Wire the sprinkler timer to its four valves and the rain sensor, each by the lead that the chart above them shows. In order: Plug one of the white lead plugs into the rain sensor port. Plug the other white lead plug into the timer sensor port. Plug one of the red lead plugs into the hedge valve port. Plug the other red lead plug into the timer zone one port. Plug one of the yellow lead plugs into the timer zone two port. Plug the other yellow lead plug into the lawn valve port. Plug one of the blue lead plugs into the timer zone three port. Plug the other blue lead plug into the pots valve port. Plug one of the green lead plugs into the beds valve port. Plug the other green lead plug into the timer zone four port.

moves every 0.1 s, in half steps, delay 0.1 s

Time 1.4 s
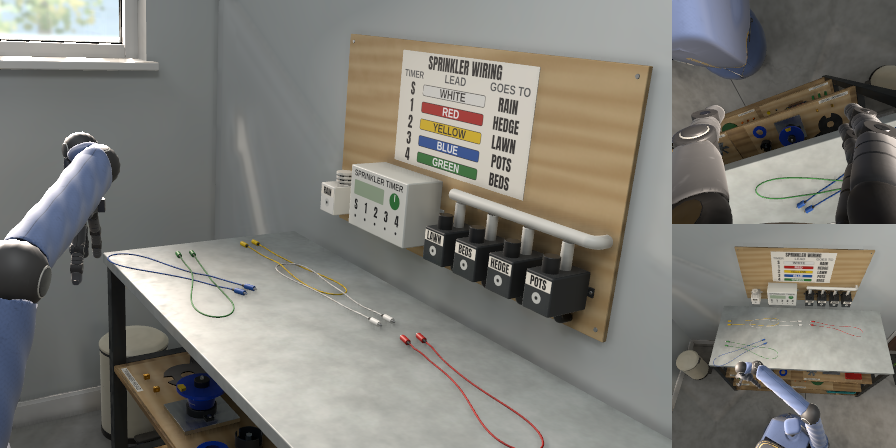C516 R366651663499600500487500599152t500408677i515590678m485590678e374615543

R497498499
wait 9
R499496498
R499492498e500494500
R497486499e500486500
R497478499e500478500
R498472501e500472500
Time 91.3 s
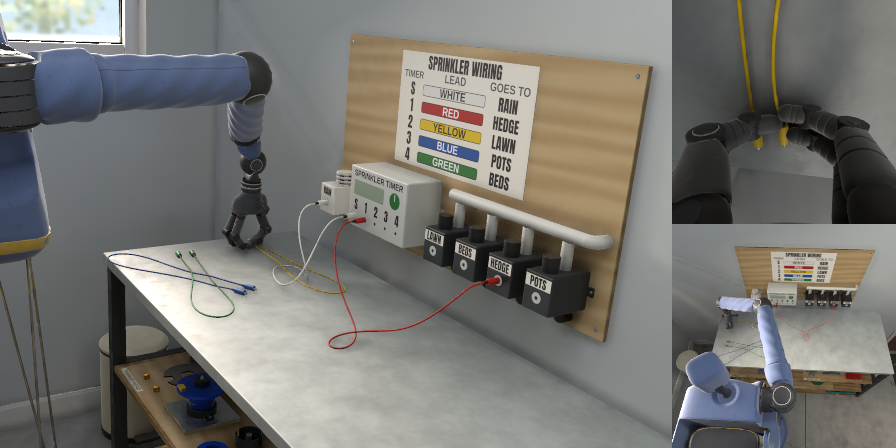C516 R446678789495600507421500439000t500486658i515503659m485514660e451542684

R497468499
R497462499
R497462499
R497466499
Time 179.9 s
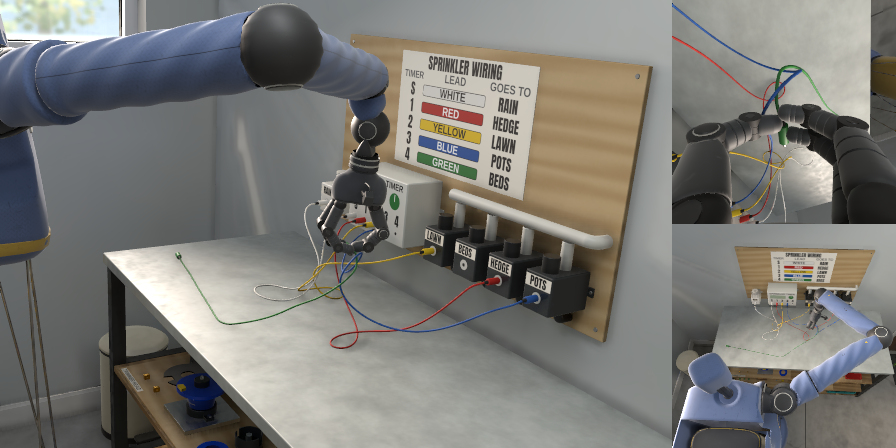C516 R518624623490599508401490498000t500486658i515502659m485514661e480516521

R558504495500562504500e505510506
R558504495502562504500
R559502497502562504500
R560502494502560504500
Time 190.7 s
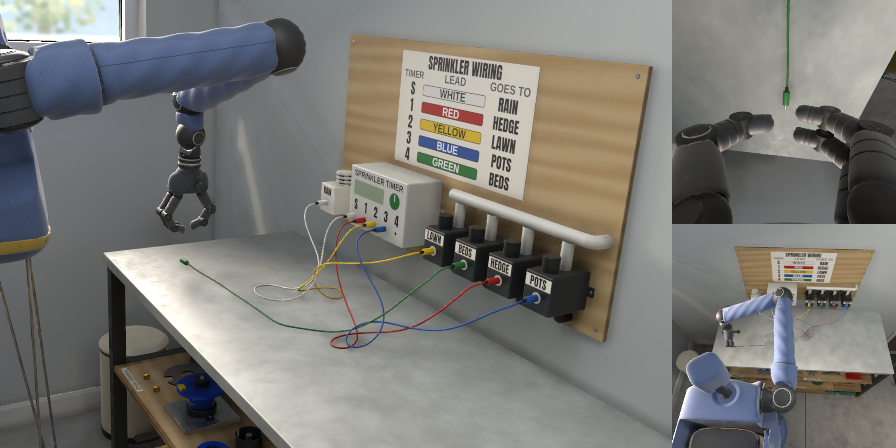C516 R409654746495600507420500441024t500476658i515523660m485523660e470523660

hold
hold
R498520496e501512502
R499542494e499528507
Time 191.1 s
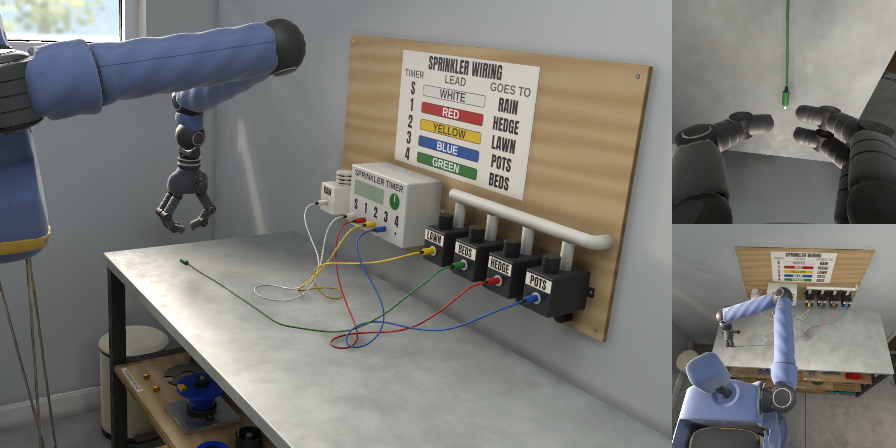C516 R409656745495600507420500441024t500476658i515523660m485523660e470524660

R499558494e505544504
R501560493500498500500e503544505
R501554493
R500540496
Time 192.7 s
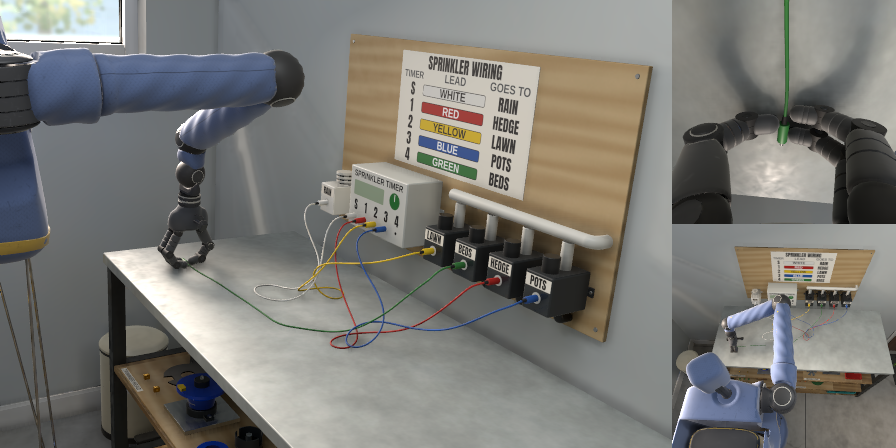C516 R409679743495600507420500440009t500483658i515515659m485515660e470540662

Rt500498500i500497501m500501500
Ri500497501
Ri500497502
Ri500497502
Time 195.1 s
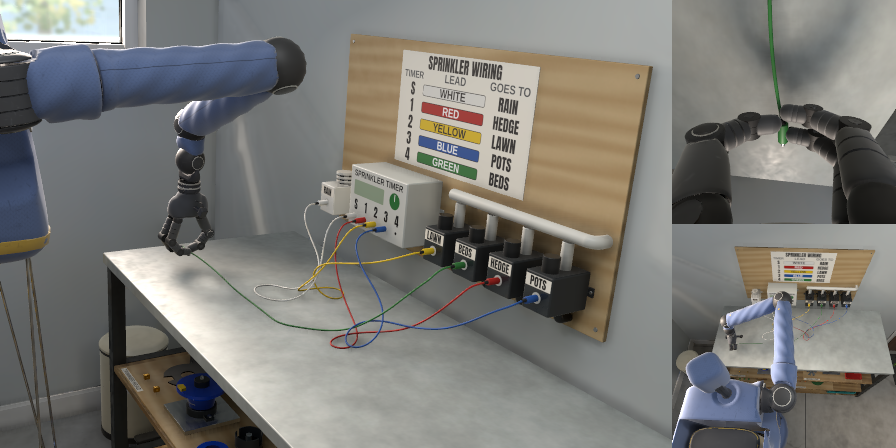C516 R409668743495600507420500440001t500485659i515504660m485513660e471532661

R496488502
hold
hold
hold
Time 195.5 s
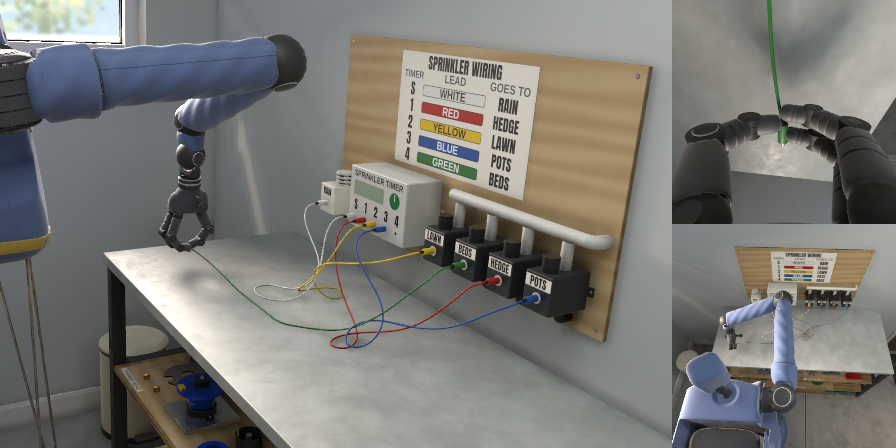C516 R409667743495600507420500440001t500485659i515504660m485513660e471531660

R497470499
R497440499
R497414499t500514492i500489494m500487494e502444483
R496402500e498432483
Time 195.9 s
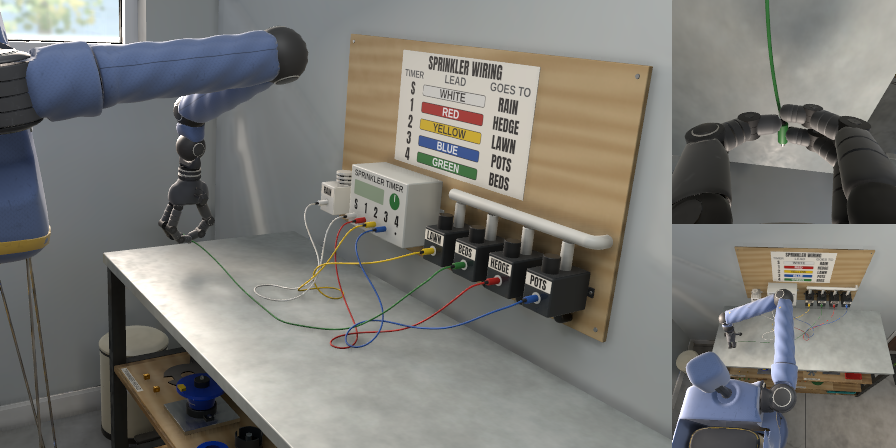C516 R409656743495600507420500440001t500485659i515504660m485513660e471524658

R496394502t500516490i500488493m500486493e495430482
R498392501t500518488i500486491m500484491e497432477
R509392495498508501500t500519487m500483490e499436471
R519398485496514502500i500486491e508442458
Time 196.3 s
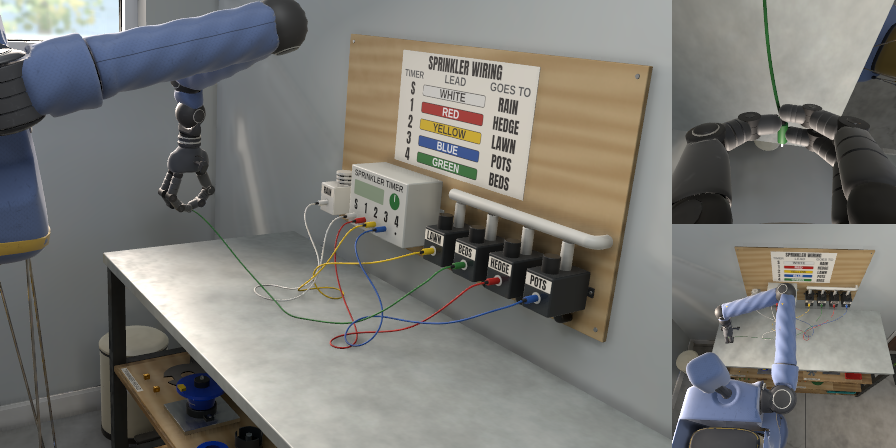C516 R410633742495600507419500442000t500485659i515503660m485513661e471508653

R545424470496522502500e522462442
R569454455497530504500i500486491e534482426
R583480446496534505500
R588496443496536505500t500518488i500487492m500484491
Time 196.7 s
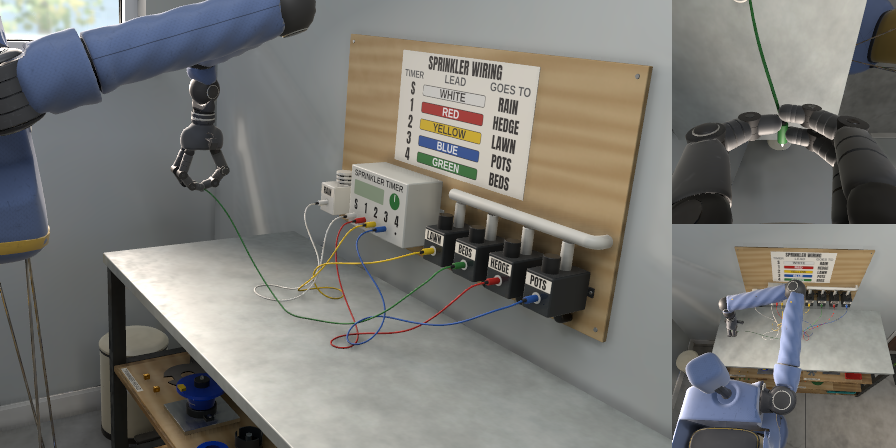C516 R424622734494600507409497460000t500486659i515503660m485513661e477502637

R584504445497536504500t500515490i500489493m500486493
R579504448496536502500t500514491i500490494m500487493
R575502450496536502500e529514426
R575502453497536504500t500515491m500486493e527514425
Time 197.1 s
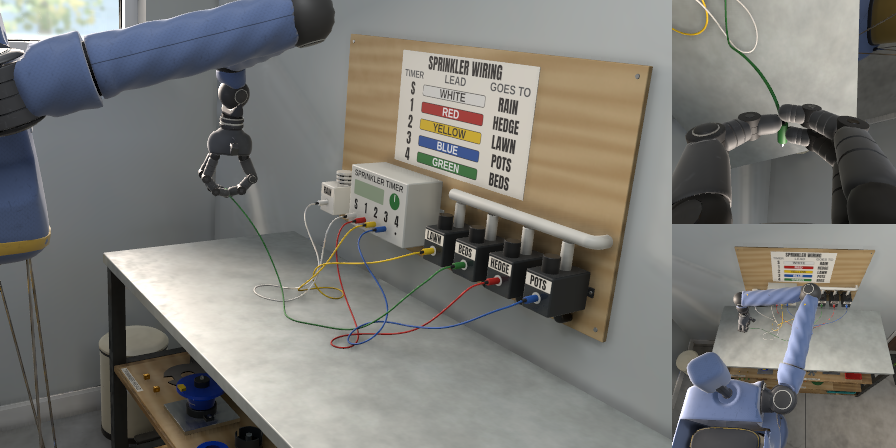C516 R442623722493600507401494486000t500485659i515503660m485513661e485506620

R575502453497536504500m500487493e526516424
R574502451497536504500e522516425
R572502452497536504500e521518426
R573502453499536503500e519522427
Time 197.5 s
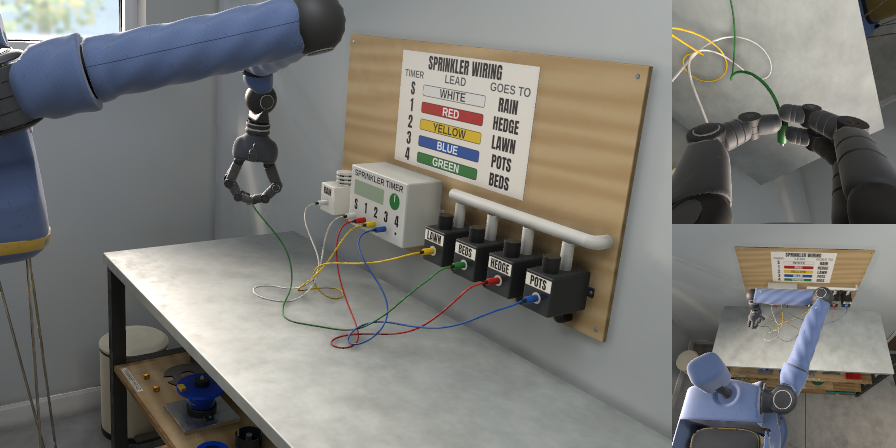C516 R458624711491599507401490513000t500485660i515503660m485513661e490509603

R571502454499536503500e516520426
R572502452499538503500e513518428
R572502452500536504500e510516427
R572502452500536504500
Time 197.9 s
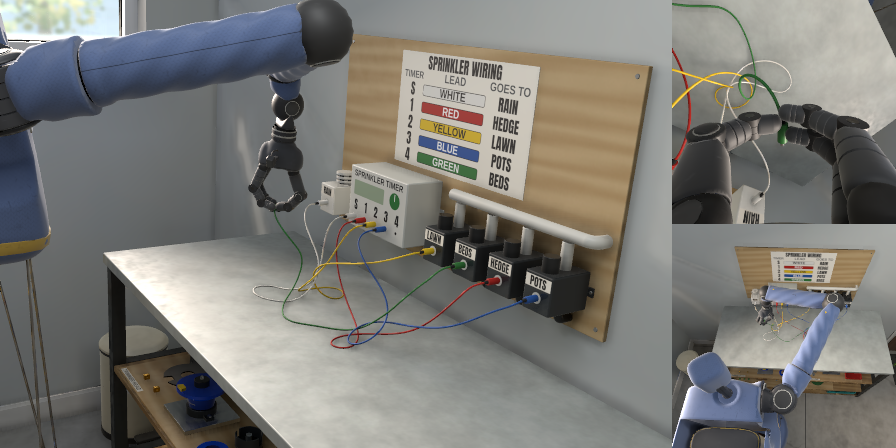C516 R475625701490599510409487539000t500485660i515503660m485513661e493512588

R574502451501536502500
R576502452501536502500
R575502450502536504500
R579502448503538505500e500520435
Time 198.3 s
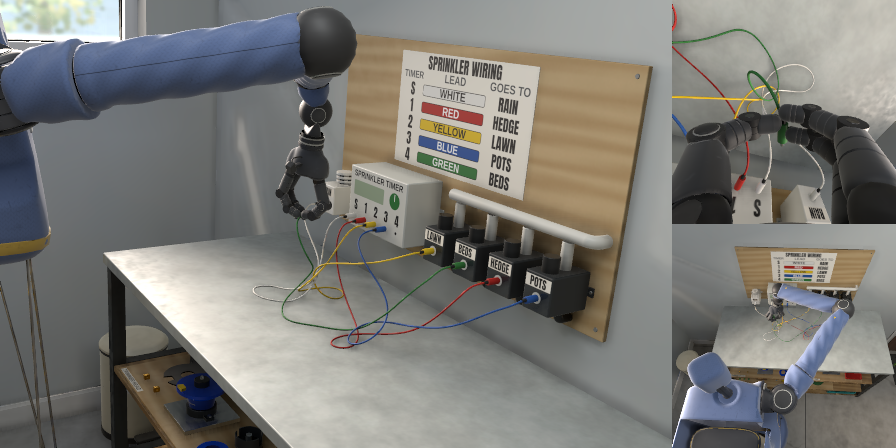C516 R492626690490599513424484562000t500486660i515503660m485513661e494517573

R580502445502536504500e498516436
R583502446503534501500e497516441
R576502452503530501500
R567502461501526502500
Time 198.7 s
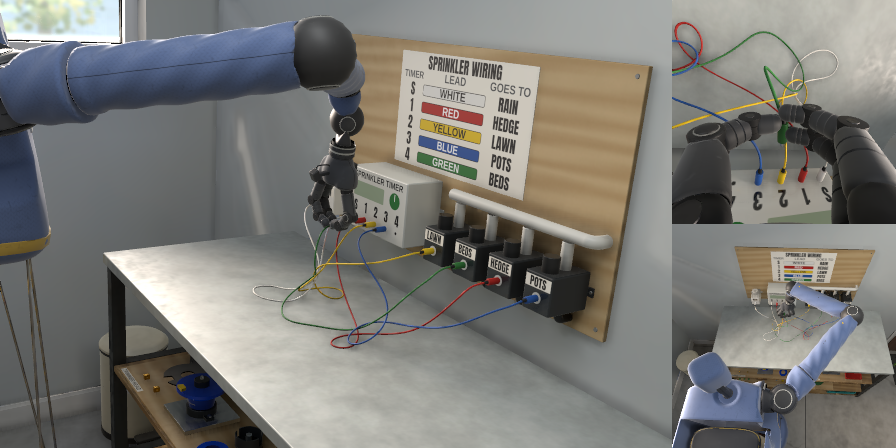C516 R510627678492598518442481579000t500486660i515503660m485513661e493520560

R558504472501522502500t500516490i500489493m500486493
R555508485502518499500t500515491i500490494m500487493
R553514502502512499500
R548516515500508500500t500516489i500489493m500486492e507512530
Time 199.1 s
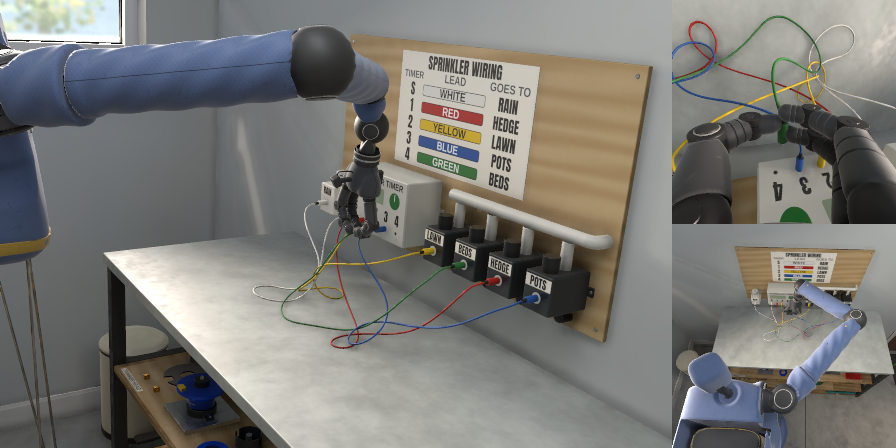C516 R523630675493598520454479586000t500486660i515503660m485513661e493523558

R539514523e507508535
R531508520e506506533
R523504515
R517500511t500515490i500490494m500486493
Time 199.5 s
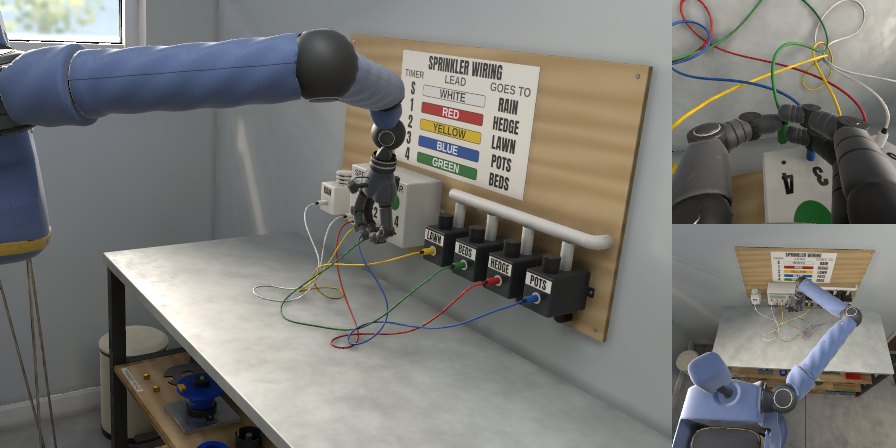C516 R531633679493598520455479587000t500486660i515502660m485513661e494524564

R508498507
hold
hold
hold
hold
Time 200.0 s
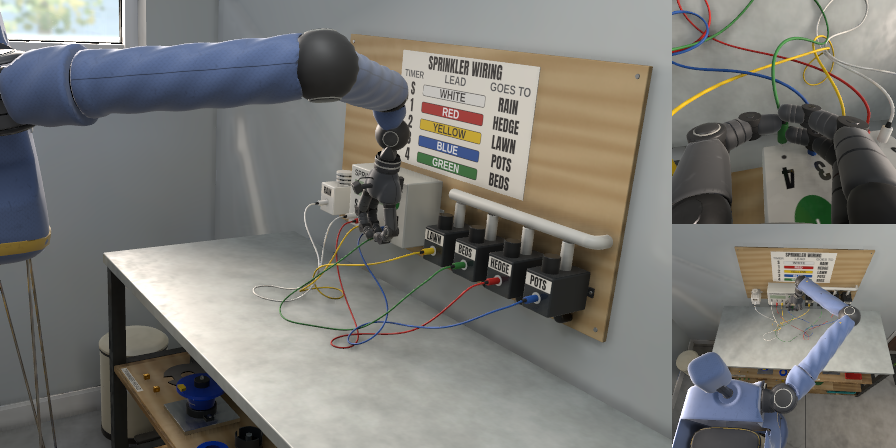C516 R532633680493598520455479587000t500486660i515502660m485513661e494524566

R506496508501496497500
R516496514501494497500
R517496516
R514496513500498500500
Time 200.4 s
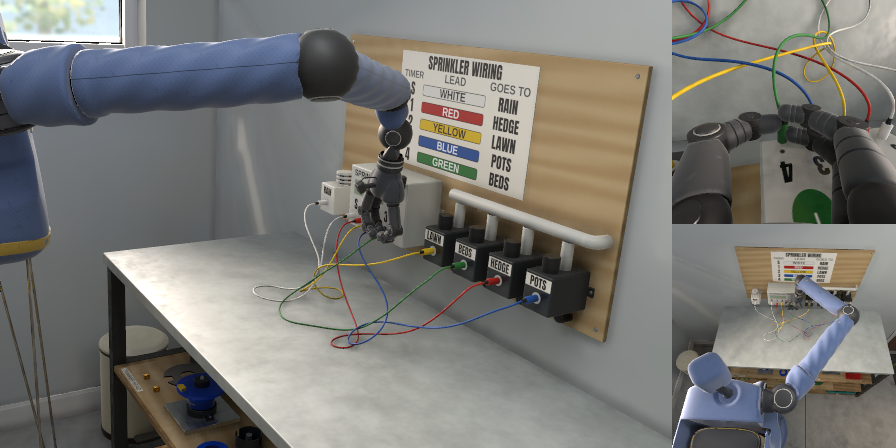C516 R535633682493598520452479586000t500486660i515502660m485513661e495524569

R512496510
R511496508
R512496510i500489493
R514496511t500518488i500488492m500484491
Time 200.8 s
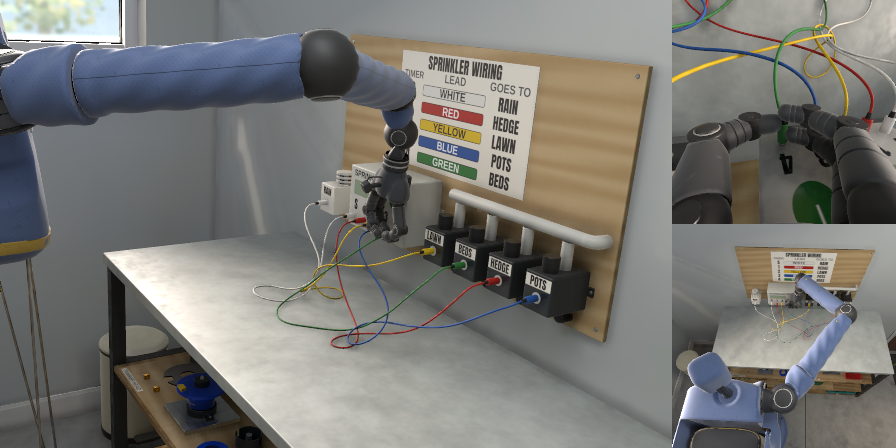C516 R538633683493598520452479585000t500486660i515502660m485513661e495524571

R513496511t500519486i500487491m500483490
Rt500520486i500486491m500482490
R502496504
R498496501
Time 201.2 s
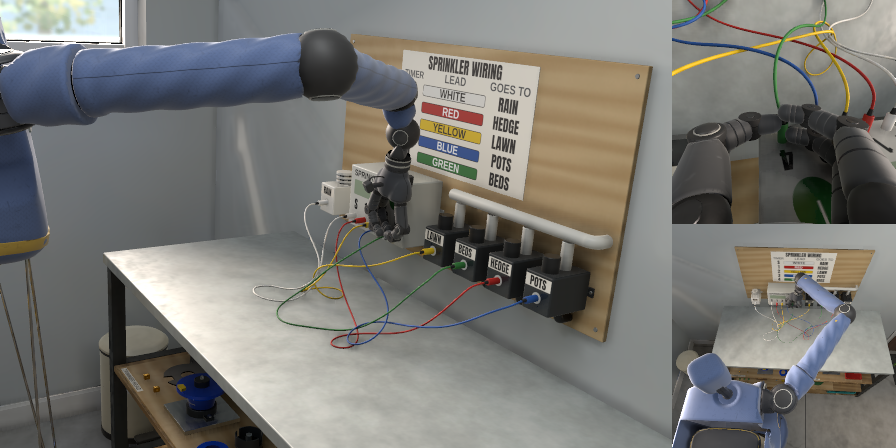C516 R538633684493598520452479585000t500486660i515502660m485513661e495525572

hold
R496496502
hold
hold
Rt500518487i500489492m500484490
